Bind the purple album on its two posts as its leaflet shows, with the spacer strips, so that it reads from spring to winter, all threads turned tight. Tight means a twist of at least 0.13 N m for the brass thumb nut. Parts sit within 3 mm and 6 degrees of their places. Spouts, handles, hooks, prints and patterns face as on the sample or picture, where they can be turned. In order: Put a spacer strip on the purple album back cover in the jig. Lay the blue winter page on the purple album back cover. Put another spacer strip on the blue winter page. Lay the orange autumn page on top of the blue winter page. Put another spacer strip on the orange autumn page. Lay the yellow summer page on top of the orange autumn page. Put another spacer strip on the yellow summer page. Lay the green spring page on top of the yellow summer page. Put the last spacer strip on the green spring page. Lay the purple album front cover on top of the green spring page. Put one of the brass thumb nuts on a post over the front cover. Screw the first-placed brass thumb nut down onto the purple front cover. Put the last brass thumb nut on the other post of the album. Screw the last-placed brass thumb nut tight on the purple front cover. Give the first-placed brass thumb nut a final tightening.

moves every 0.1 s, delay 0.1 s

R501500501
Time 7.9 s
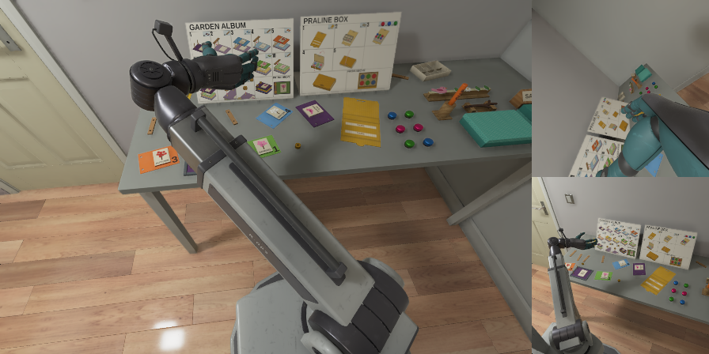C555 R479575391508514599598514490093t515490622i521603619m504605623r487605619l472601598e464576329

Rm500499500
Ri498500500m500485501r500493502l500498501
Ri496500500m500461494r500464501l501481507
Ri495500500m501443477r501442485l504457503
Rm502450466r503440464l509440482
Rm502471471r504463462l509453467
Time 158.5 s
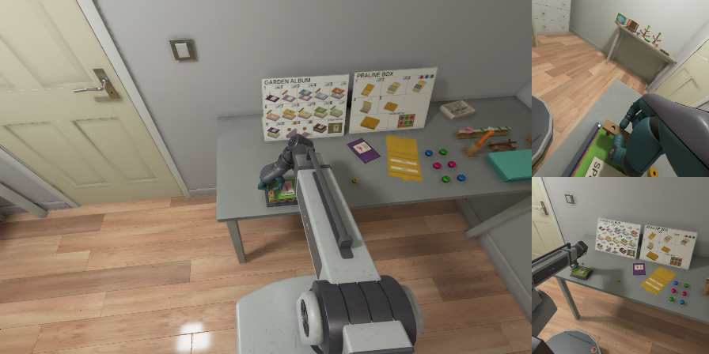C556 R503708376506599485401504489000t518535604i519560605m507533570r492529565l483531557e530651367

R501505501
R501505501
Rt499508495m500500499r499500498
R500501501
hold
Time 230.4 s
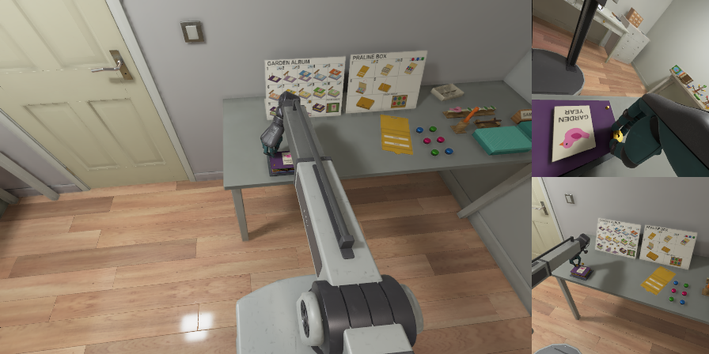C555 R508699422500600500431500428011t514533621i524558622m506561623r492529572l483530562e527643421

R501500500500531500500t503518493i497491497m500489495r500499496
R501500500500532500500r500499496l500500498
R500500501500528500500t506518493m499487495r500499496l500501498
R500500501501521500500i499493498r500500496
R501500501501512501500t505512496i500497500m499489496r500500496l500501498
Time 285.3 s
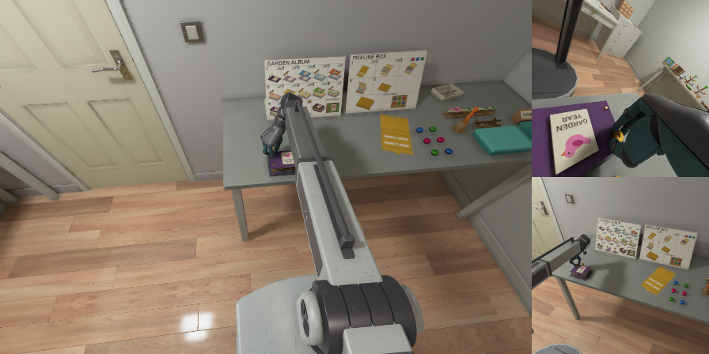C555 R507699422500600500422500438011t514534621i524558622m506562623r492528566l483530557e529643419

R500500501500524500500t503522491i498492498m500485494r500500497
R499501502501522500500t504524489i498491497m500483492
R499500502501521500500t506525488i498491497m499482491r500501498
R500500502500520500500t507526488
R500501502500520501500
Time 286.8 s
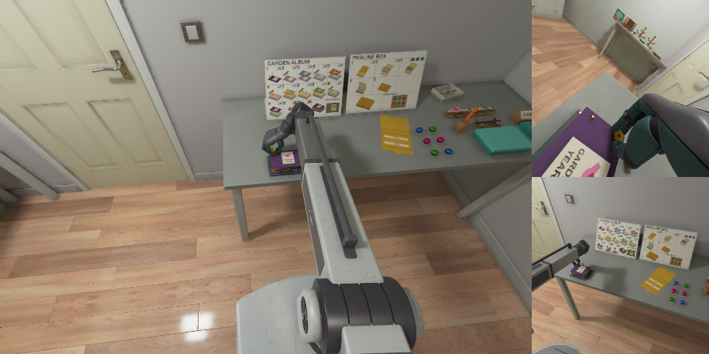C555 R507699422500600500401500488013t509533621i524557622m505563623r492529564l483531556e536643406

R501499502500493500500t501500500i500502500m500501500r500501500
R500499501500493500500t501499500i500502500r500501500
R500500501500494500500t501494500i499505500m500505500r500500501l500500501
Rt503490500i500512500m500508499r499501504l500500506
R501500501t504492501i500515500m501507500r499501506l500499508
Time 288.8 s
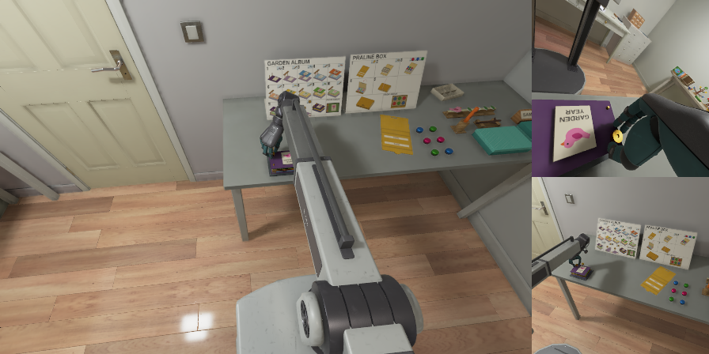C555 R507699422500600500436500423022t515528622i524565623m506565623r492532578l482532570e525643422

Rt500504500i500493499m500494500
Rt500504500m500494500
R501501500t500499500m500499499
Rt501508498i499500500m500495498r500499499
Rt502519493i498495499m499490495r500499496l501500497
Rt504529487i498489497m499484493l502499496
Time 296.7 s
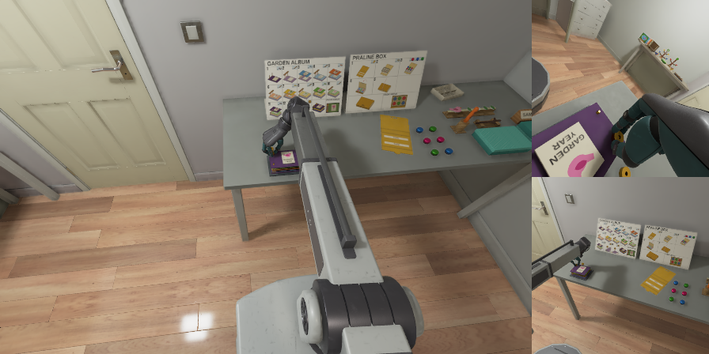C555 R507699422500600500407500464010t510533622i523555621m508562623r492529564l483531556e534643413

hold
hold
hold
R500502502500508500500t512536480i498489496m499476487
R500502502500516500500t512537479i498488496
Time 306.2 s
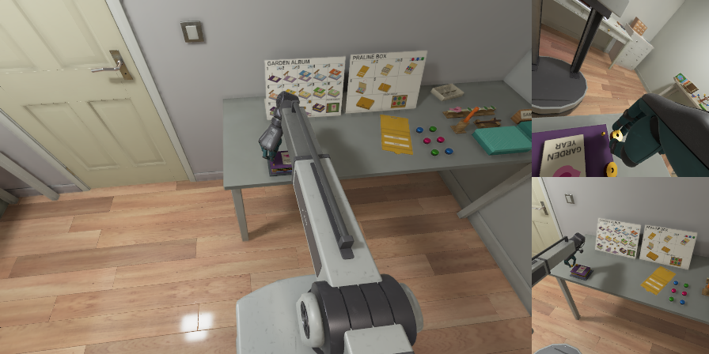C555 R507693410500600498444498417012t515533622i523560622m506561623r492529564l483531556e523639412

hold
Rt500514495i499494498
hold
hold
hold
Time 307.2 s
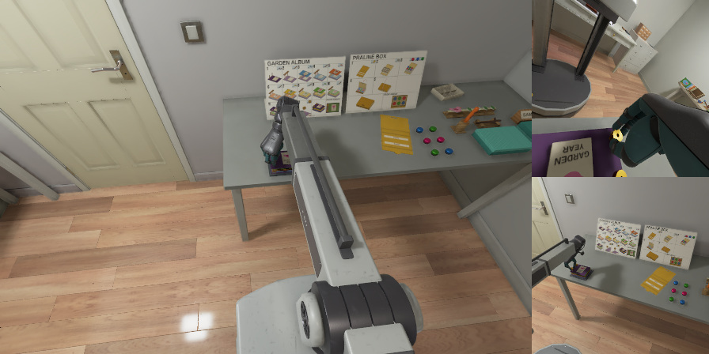C555 R509697408500600497445498417012t514533622i523560622m506561623r492529564l483531556e524642412

R501504500
R501502500
hold
hold
hold
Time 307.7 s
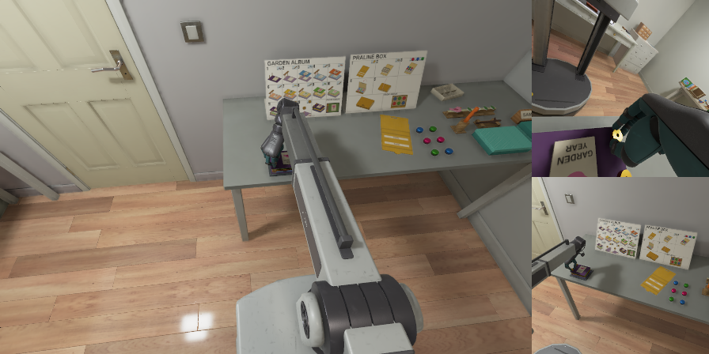C555 R509698408500600497445498417012t514533622i524560622m506561623r492529564l483531556e525643412

R500501500501514500500t501512495
R500501499503529500500
R500501499503543500500t501511496
R500501500501551500500
R500501500500556500500
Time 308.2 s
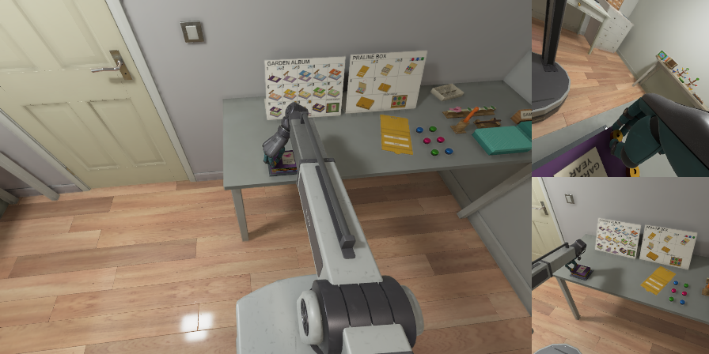C555 R508698408500600500409500458012t514533621i524560622m506560623r492529564l483531556e534642400

R500501501500557500500i499495499m501494497
R500501501501558501500
R501501501501558501500
R501501500501558500500
R500501501501557499500
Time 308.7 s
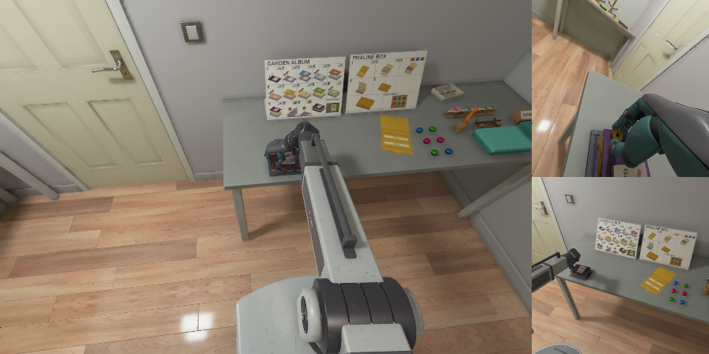C555 R508698409500600499417501555012t515533621i524560622m507561622r492529564l483531556e536641373

R500500501501553500500t502511497
R500501501501550500500
R500501501501548500500
R500501501501546499500
R500501501500546499500
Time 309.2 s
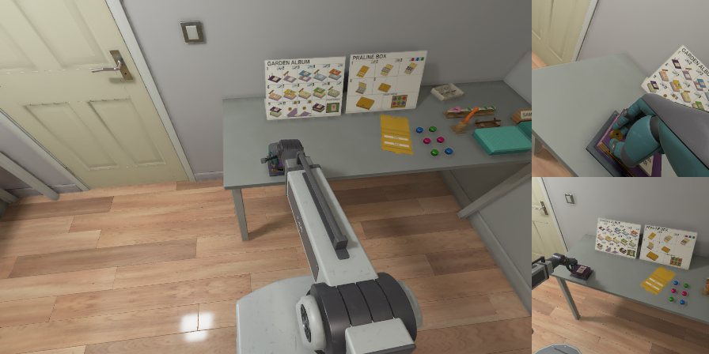C555 R509698409499600499491501600012t515533622i524560622m507561622r492529564l483531556e521641359

R500501501500551499500
R500500501500555499500
R501500502500557499500
R501501502500558499500
R501501501500558499500
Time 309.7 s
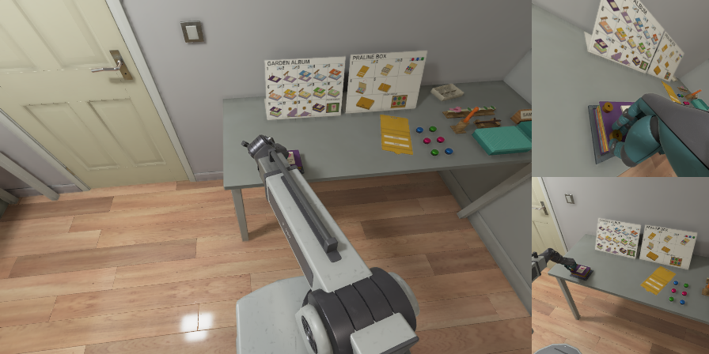C555 R509698409498600500577501564013t515533622i524560622m507560622r492529564l483531556e500641366

R501500501499558499500
R501500501499558499500
R501501501498558499500
R501501501498557500500m499495498
R501500501498555500500
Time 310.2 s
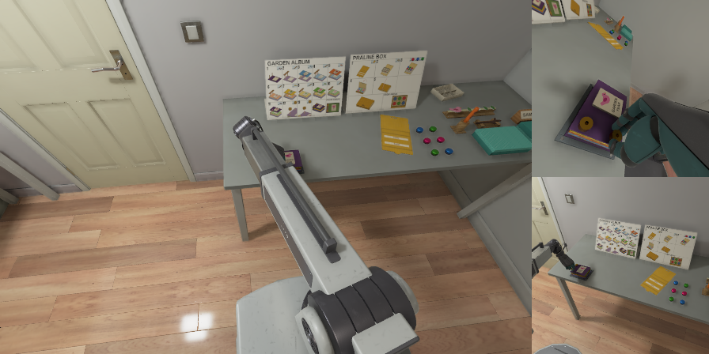C555 R509698409499600501595501468012t515532622i524560622m507560622r492529564l483531556e491642392

R501500500499545500500
R501501500499532500500t501508497i499496499m500496499
R501502500499517500500t500502500i500499500m500499500r500500499
R501503500t501500500i500501500m500501500r500500501
R501504500499501500500t500499500r499500500
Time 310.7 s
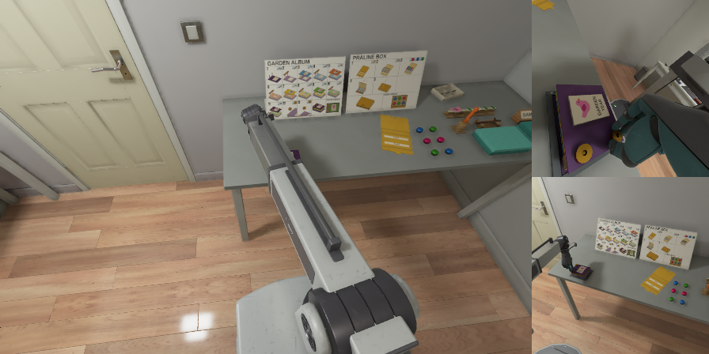C555 R509698408500600500568500427015t515531622i524560622m506561622r492529564l483531556e496643403

R500504501i500501500m500501500r500500499
Rt500499500i500501500m500502500r500500499
Rt500497500i500506500m500504500
Rt500492500i500513500m500509500r500500503l500500502
Rt500489500i500510500m500512500l500500508
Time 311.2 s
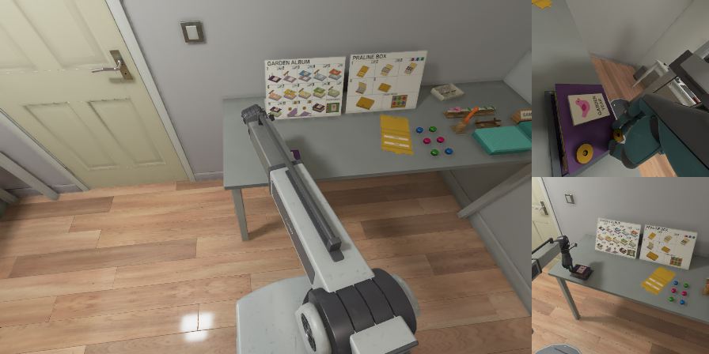C555 R509699408500600500568500427024t515528621i524569623m506567622r492529566l483531557e496643404

Rt500488500m500512500r499501509l500499508
Rt500490500i500504500l500501509
R501501501500491500500t500493501m500500501l500501504
R501498501500478500500t500499501i500504500m500497501r500501503l500501502
R501497501500463500500t500504501r500501503l500501502
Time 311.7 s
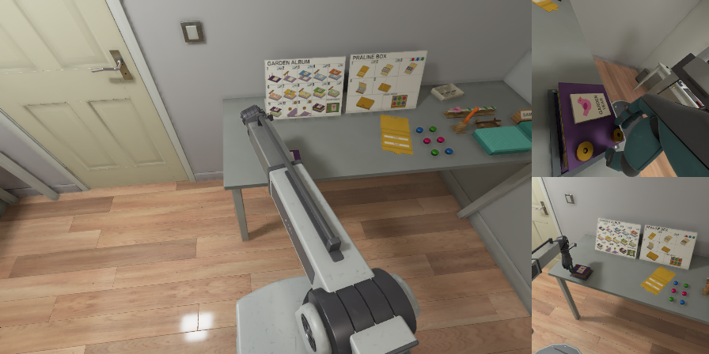C555 R509699408500600500577500437042t515517622i524574623m506574623r491530575l482531566e494643401

R501498501500451500500t500505500i500500501m500498500
R500499500500445500500t500504500i500498501r500501502l500501504
R500499500500443500500i500498500
R500499501501442500500
R500499501501442500500
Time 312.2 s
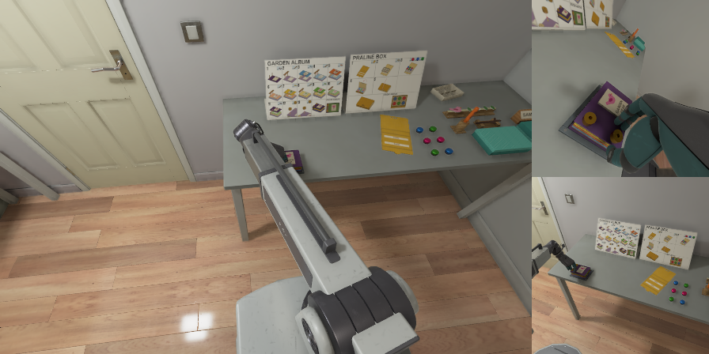C555 R509698409499600499597501525035t515523622i524573623m506573623r492531578l482532570e494642377

R500500500501442500500
R500500500501442500500
R500499500501444500500
R501499501501446500500
R501500501501448501500
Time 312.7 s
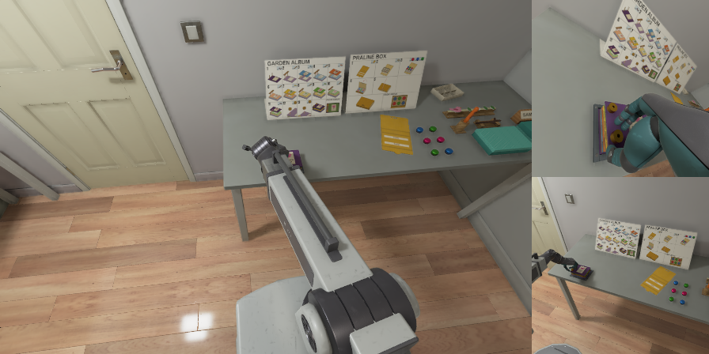C555 R509698409500600498530502595035t515523622i524573623m506573623r492531578l482532570e511641360

R501500501501451501500
R502499501501453501500
R502499501501453501500
R501499501501451501500
R500500501501448501500
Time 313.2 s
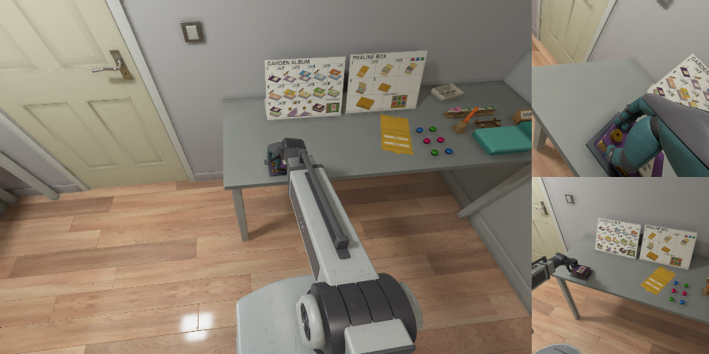C555 R509698408501600499448501585035t515523622i524573623m506573623r492531578l482532570e529641364

R500500501500445501500
R500500501499443501500
R501499501499442501500
R501499501499442501500t500504500i500497500m500496500
R501499501499442501500t500505500i500495500m500495500
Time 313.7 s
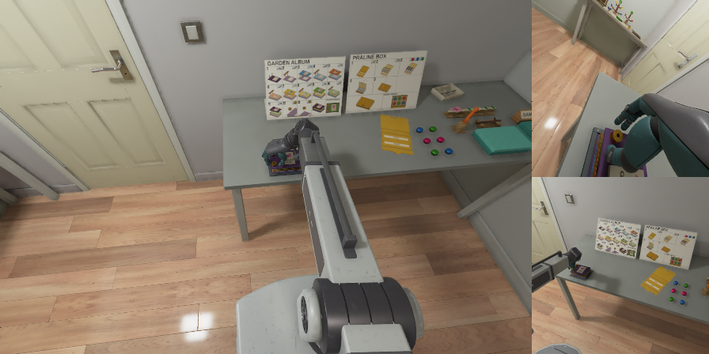C555 R509698408501600501400501502033t515523622i524572623m506572623r492531578l482532570e538642387

R500500501499442500500t500505500m500495500
R500500501499443500500t500505500i500495500m500495500
R500499501499449500500t500505500i500495500m500495500
R501499501498460500500t500505500i500495500m500495500
R501499501498475500500t500505500i500495500m500495500
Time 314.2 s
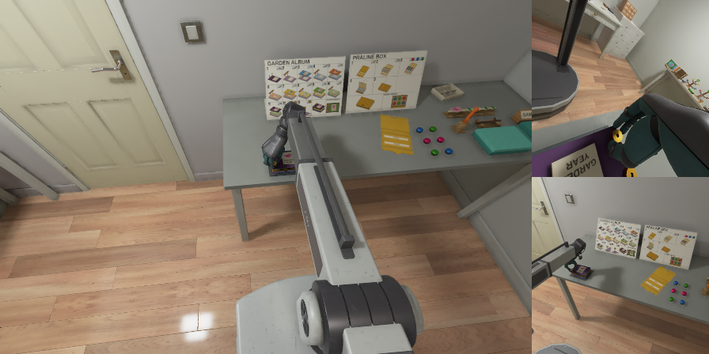C555 R509698408499600501437500422018t516531622i524564623m506563623r492531578l482532570e527643408

R500500501499489500500t499499500i500495499m500495500
Ri500495499m500500499
Rt499499499i500499500m500501499
Rt500508498m500497499r500500499
Rt501513496i499497499m500493498r500499496l501499497
Rt500509498i499498500m500495499l501499496
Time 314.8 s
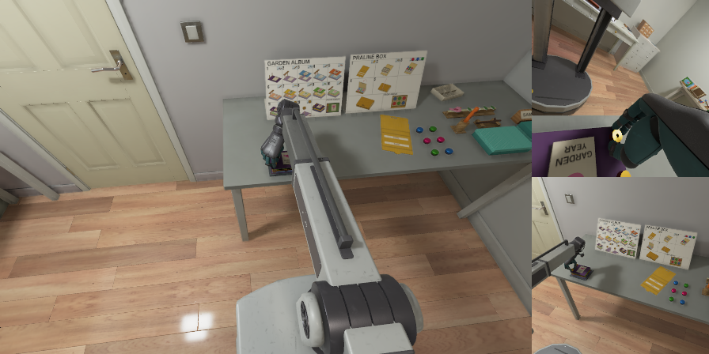C555 R509698408499600500445499417014t515532622i524561622m506561623r492531578l482532569e525643410

R501500500500508500500i499497499m500495498r500499496
R501500500500522500500t500509497i499496499m500494498r500499496l501499496
R501500500500537500500t501510497r500499496l501500496
R501500500500549500500t502511496m499493497r500499496l501500496
R501500501500555500500t502512496i499495499m499492497r500499496l501500496
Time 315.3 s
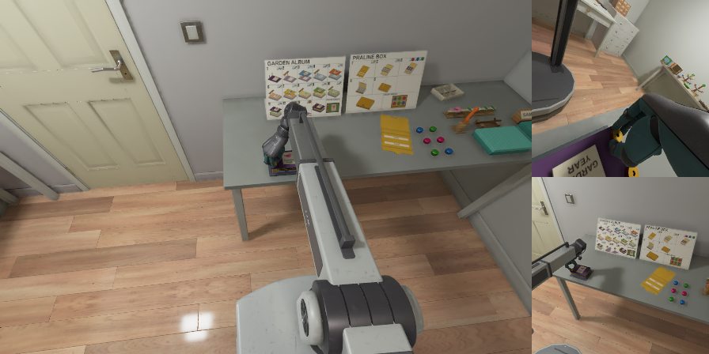C555 R509698408500600499409500459013t515533622i523560622m506561623r492529571l483531562e533643402

R500500501500557500500t502513496r500499496l501500496
R500500501501558500500i499494499m500492497r500499496
R500500500501558501500r500499496l500500497
R501500500501558501500t501514495r500500496
R501500501501558500500
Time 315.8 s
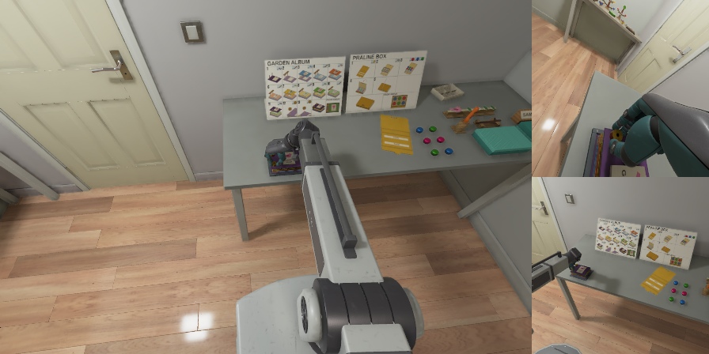C555 R509698408500600498412500548012t515533622i523560622m506560623r492528566l483531557e537642375

R500499501501555499500
R500499501501551500500r500500497
R500500501501548500500
R500500501501547500500
R500500501501546499500
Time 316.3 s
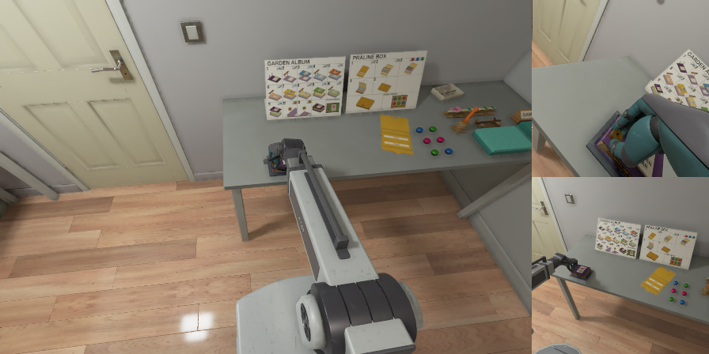C555 R509698408499600498484502599012t514533622i524560622m506560623r492528564l483531556e522641360

R500500501501549499500
R500499501500554499500
R500499502500557499500
R500499502500558499500t503513496m500492497
R501499501500557499500
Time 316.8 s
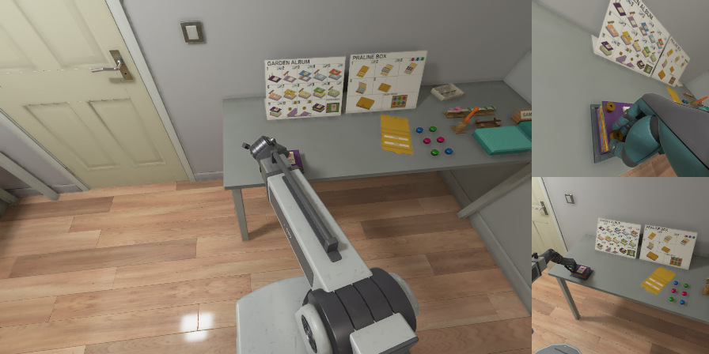C555 R509698409499600499571501570012t514533622i523560622m506560623r492528564l483531556e502641365

R501499501500558499500
R501500501499558499500
R501500501499558499500
R501499501499557500500
R501499501499557500500
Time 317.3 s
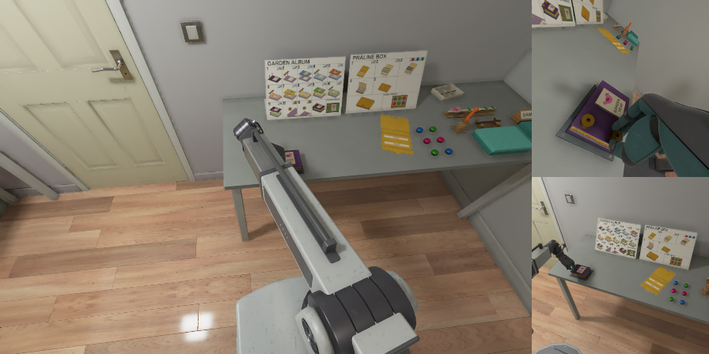C555 R509698408499600501597501476012t515532622i523559622m506560623r492528564l483531556e491642389

R501499501498550500500
R501499501498538500500t502513496i499496499
R501499500499523500500t501506499i500498500m500497499r500500499
Rt500499500i500501500m500501500r500500501
Rr499500500
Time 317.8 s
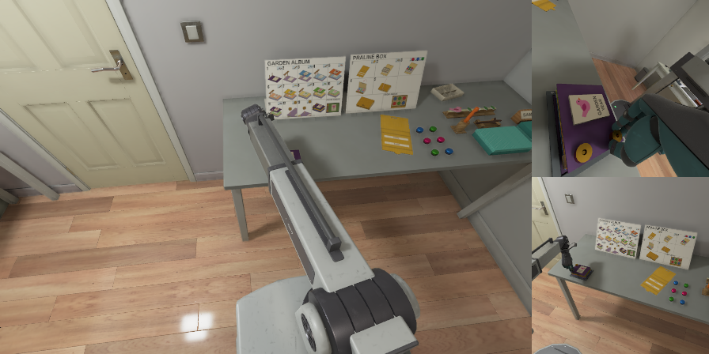C555 R509698408500600500568500427014t515531623i524560622m506560623r492528564l483531556e496643403

Rr500500499
Rt501500499i500501500m500501499r500500499
Rt501499500i500502501m500502500
Rt501495500i500507501m500507500r500500502l500500502
Rt500492499i500509500m500509500r499501506l500499505
Rt500494500i500509500m500508500l499501507
Ri500505500r499502509l499501510
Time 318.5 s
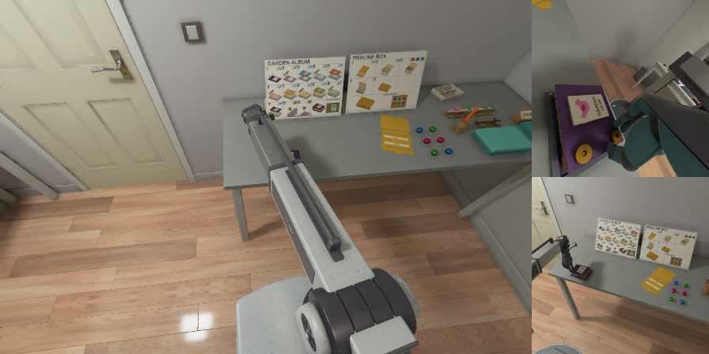C555 R509698408500600500569500427032t515523622i524570624m506570623r492529570l483530561e496643404

hold
Ri500501499r500502504l500501504
Rr500501502l500501502
Rr500501502l500501502
hold
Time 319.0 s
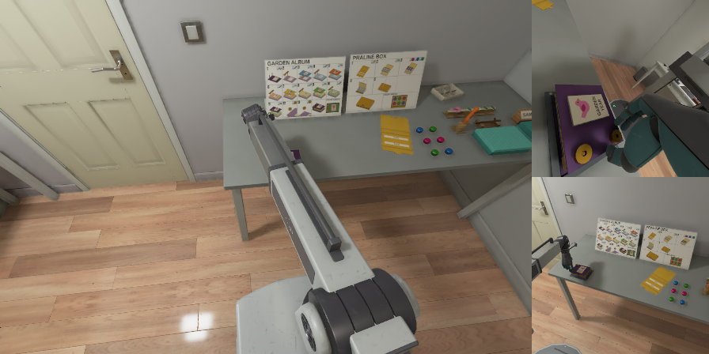C555 R509698408500600500569500427035t515522622i524572623m506572623r491531578l482532569e496643404

Rl500500503
R500500501500491500500
R500500501500477500500
R500500500500462500500
R501500500500451500500
R501500501500445500500
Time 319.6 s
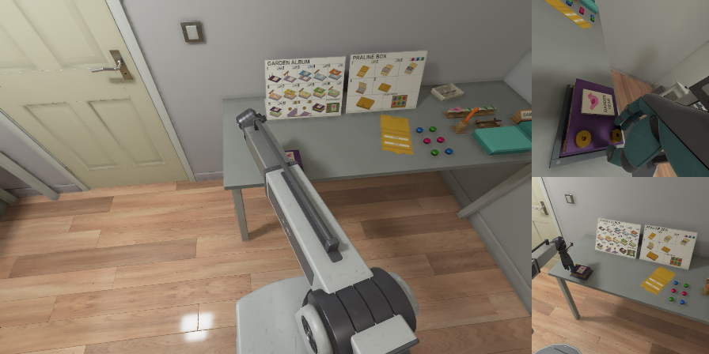C555 R509698408500600499594500467035t515522622i524572623m506572623r491532579l482532571e491643392

R501500501501442500500
R500499501501442500500
R500499500501442500500
R500500500501443500500
R501500500501443500500
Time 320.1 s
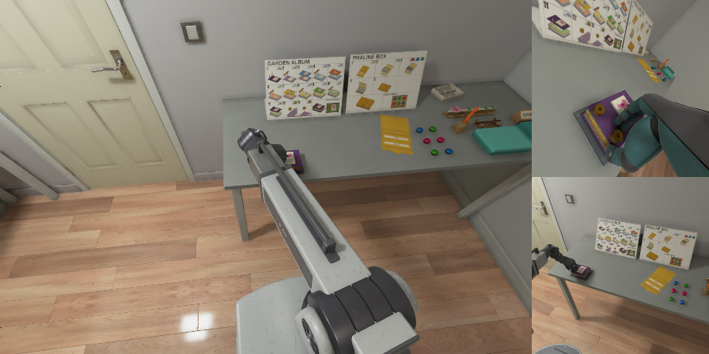C555 R509699409500600499577501564035t515522622i524572623m506572623r491532579l482532571e499642367

R500499500501444500500
R501499500501446501500
R501500500501448501500
R502500501501452501500
R502500501501454501500
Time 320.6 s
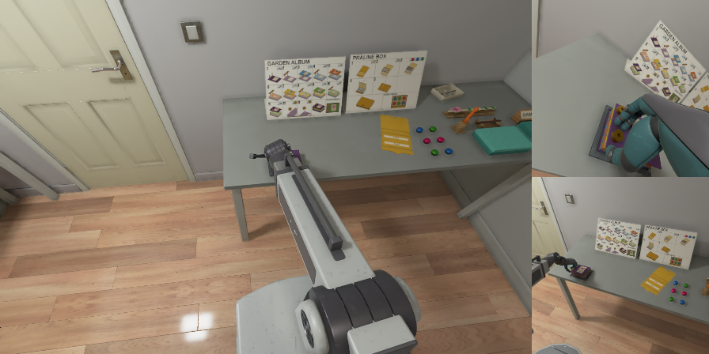C555 R509699408501600499494501600035t515522622i524572623m506572623r491532579l482532571e519641359

R502499501500453501500
R501499502500451501500
R501499502500448502500
R501500501500445502500
R501500501500443501500
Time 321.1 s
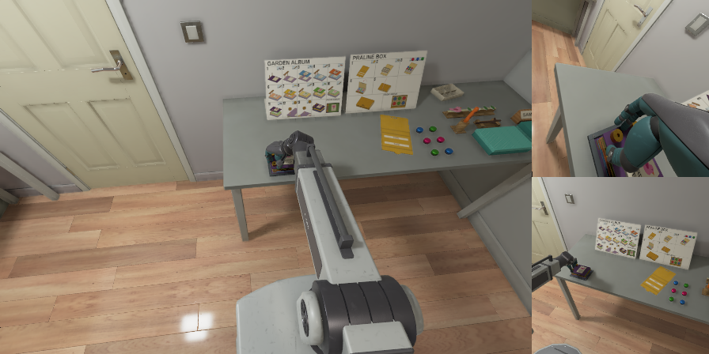C555 R509698408501600500418501558035t515522622i524572623m506572623r491532579l482532571e535642372

R500499501499442501500t500502500m500499500
R501500501499442501500t499505500i500497500m500495500
R501500501499442501500t499506500i500496500
R501500501498442500500t500506500i500496500m500495500
R500500501498443500500t499505500i500496500m500495500
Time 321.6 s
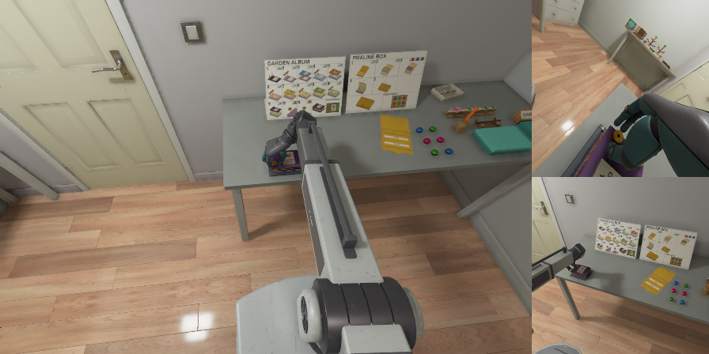C555 R509698408500600501408501460024t516529622i524569623m506567623r491532579l482532571e534642398

R500499502498451500500t499505500i500496500m500495500
R500499502499462500500t499500500i500496500m500495500
R501500501499477500500i500496500m500495500
R500500500499490500500i500496500m500499500
Ri500496499
